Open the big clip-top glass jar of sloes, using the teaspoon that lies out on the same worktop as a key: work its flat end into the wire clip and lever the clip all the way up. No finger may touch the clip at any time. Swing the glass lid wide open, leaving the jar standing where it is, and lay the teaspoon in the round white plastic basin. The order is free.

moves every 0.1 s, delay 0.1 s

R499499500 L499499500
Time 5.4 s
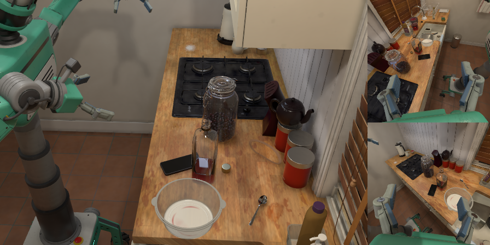C537 R447633450560547565555535424116e358646366 L454632599523556420407488464116e378635688

B500499503
B501495512
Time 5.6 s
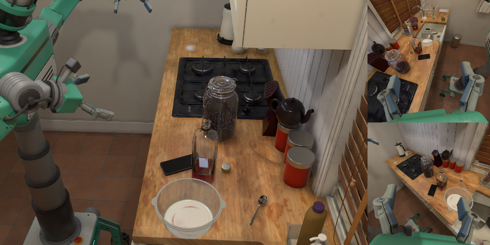C537 R448633450560547565555535424116e358646366 L454632599523556420407488464116e378635688

L498498500 B502490525
B502485538
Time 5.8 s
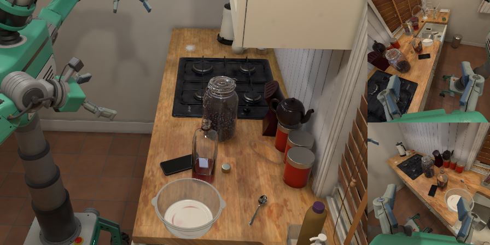C537 R449633452558548566557535425116e360646365 L452632601525556421408488462116e376634688

B503481549
R498499495 B504477560
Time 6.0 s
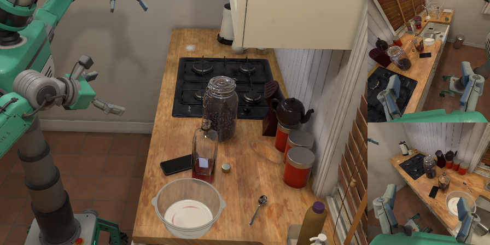C537 R454633455554548569561535429116e369646363 L448632604530556422411487457116e368634686

B505474568
B506472574
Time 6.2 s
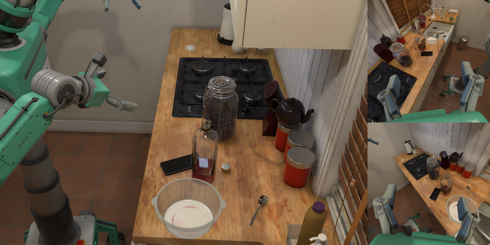C537 R461633459548547574567535435116e383646360 L442632606537556426415488449116e356634682

B507471579
B507470581
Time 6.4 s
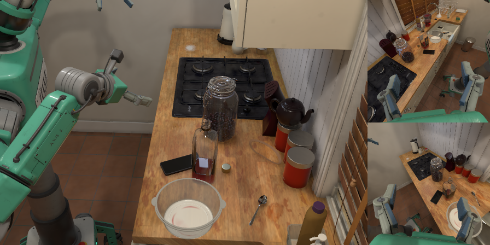C537 R469633465539547579574535442116e401646359 L434632609545556430421488440116e341634676

B506470580
B506471578
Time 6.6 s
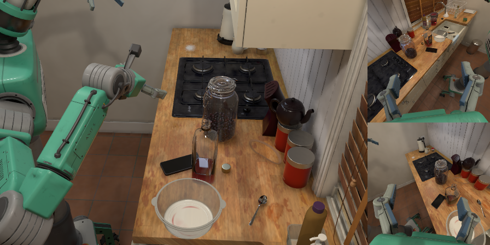C537 R477633473530547583580535451116e422646360 L425632612552556436429488431116e325634667

B506473574
B505475567
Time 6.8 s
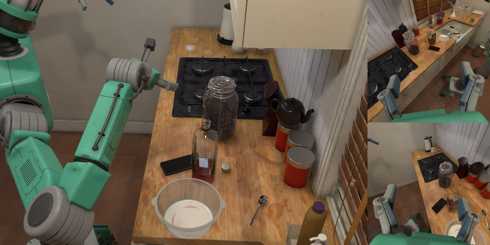C537 R483633481520547586585535460116e441645363 L416632614559556442437488424116e310635657

B504478557
B503482547
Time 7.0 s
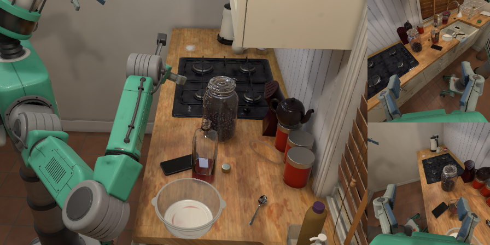C537 R488633488512547587588535468116e458645367 L409632614564556448444488418116e298635647

B502487536
B501491523
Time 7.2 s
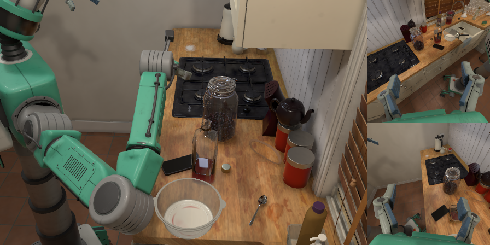C537 R491633493507547588590535474116e470645371 L404632614568556452449488415116e291635639

B501496510
hold
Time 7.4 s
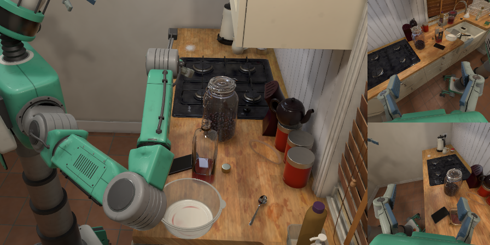C537 R492633495504547588591535477116e476645374 L402632614569556454452488413116e286635635

hold
hold
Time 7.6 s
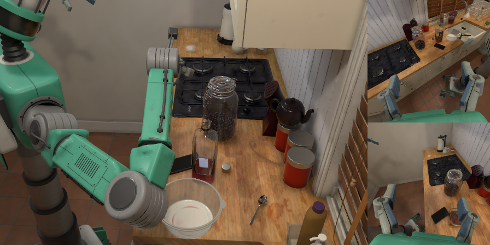C537 R492633496504547588591535477116e477645374 L402632614569556454452488413116e286635634

hold
hold
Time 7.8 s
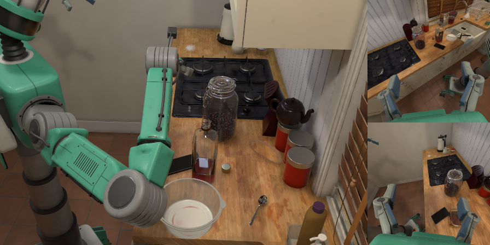C537 R491633496504547588591535477116e477645374 L401632615569556454452488413116e286635635

hold
R499499499
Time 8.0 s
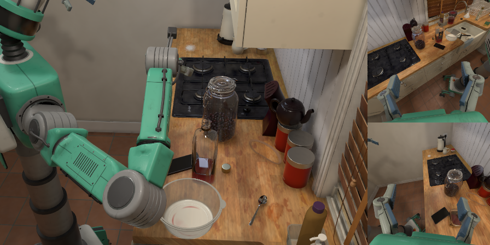C537 R492633496504547588591535477116e477646374 L401632615569556454452488413116e286635635

hold
hold
R504504497497505500500
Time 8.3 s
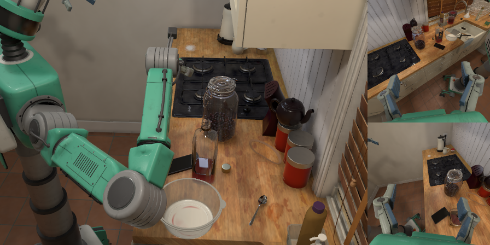C537 R492633496504547588591535477116e477646374 L402632614569556454452488413116e286635635

R509510494493510500500
R515517490489516501500
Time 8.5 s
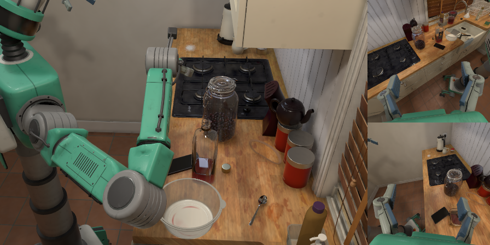C537 R492634496506549587590535474116e477645374 L402632614569556454452488413116e286635635

R519521488486520502500
R522523487485523502500
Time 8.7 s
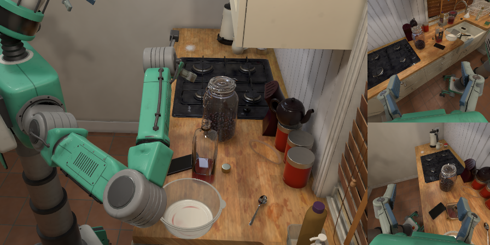C537 R495637494515555582587533462116e477645374 L402632614569556454452488413116e286635635

R523524486486524503492
R524526485487526504500e507488509
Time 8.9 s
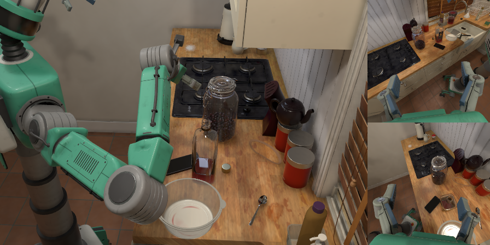C537 R500642491526563573579530446116e478642375 L402632614569556454452488413116e286635635

R524527485487526505484e509487511
R524529485488527506500
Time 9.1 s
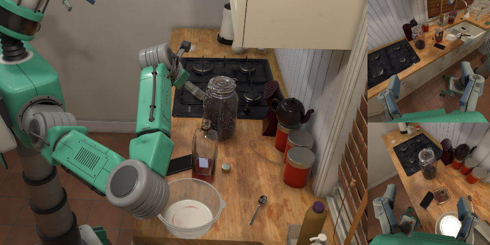C537 R505648488536570561567526430116e479640377 L402632614569556454452488413116e286635635

R524530484489528507475
R524531483491529508500
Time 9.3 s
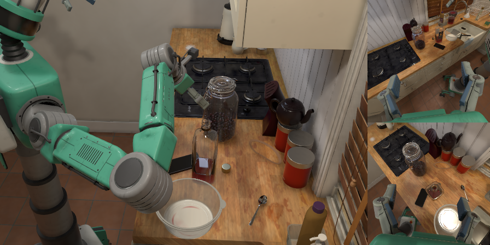C537 R510654486543577547551523417116e480638379 L402632614569556454452488413116e286635635

R525532483492530508466
R526534483493531508500
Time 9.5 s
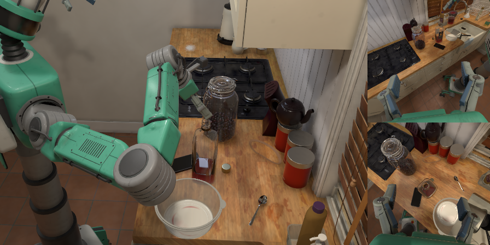C537 R516661482546582533532519407115e482635382 L402632615569556454452488413116e286635635

R525535482494532509474
R525537482496532509500
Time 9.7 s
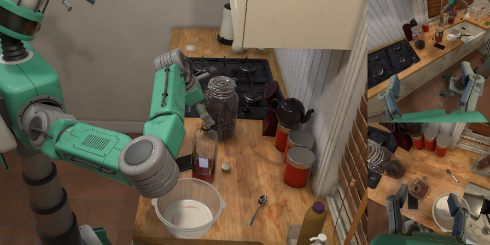C537 R521668479547586518510516402082e484632386 L401632614569556454452488413116e286635635

R525538482497533508489
R526539482498534507500e514499521
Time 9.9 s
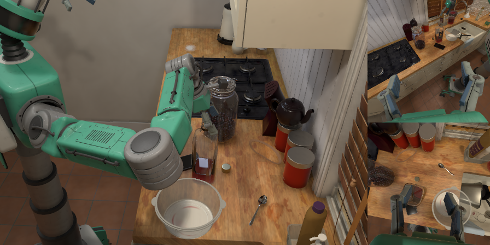C537 R527676475544590505486513402071e487631389 L402632615569556454452488413116e286635635

R526539482499535506488e514502522
R526541482500536506500e514503522
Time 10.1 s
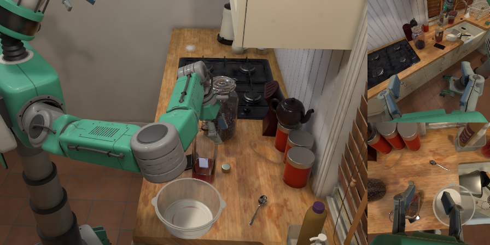C537 R532684472539592493462509408060e489630393 L401632615569556454452488413116e286635635

R526541483501537505487e514504524
R526541483501537504500e514506524
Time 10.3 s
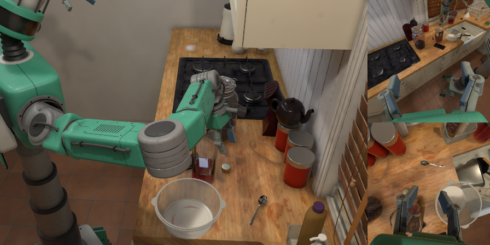C537 R538693468531594484439507421048e492631397 L402632615569556454452488413116e286635635

R526541483501537503500e514509525
R526540484501538502500e515512528
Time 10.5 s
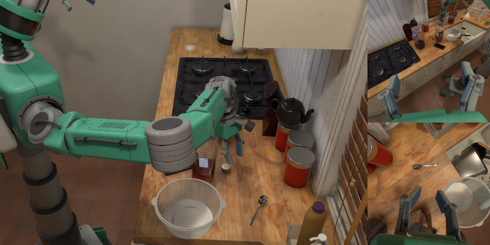C537 R543702465523595477420505440035e495632402 L402632615569556454452488413116e286635635

R526540484500538501500e515515530
R526539485500538501500e515518532
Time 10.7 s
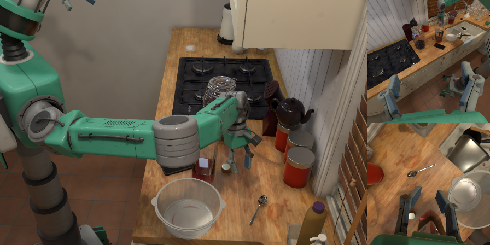C537 R549711462514595472407503464035e498634407 L402632614569556454452488413116e286635635

R526538486499538501500e514521535
R524537486499538501500e513527535
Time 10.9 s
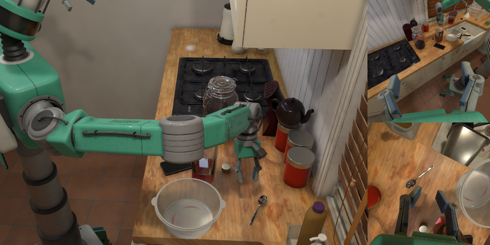C537 R555719458505595469400502490035e501638414 L402632614569556454452488413116e286635635

R521537487499536501500
R514534490501530500500
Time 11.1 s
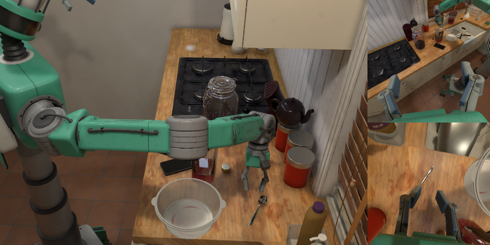C537 R560727456495595468402500518035e503643421 L402632614569556454452488413116e286635635

R507528494502522499500
R501515496502512499500
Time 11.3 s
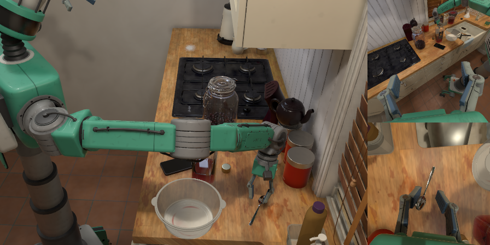C537 R564735453486595470408500540035e505649427 L402632615569556454452488413116e286635635

R499504498
R499498500500500499500
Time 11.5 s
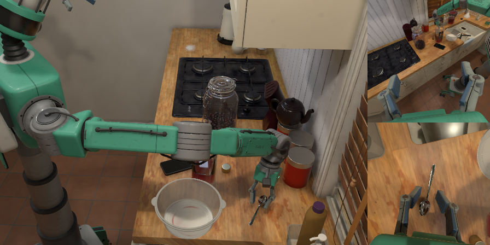C537 R564740453484595473413499550035e505652428 L402632614569556454452488413116e286635635

hold
hold
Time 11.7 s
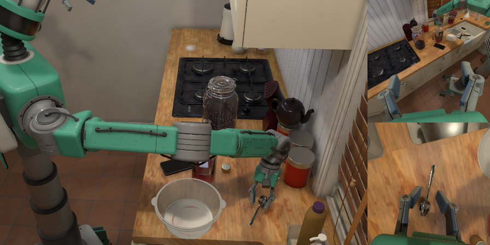C537 R564739453484595473413500550035e505652428 L402632614569556454452488413116e286635635

hold
hold
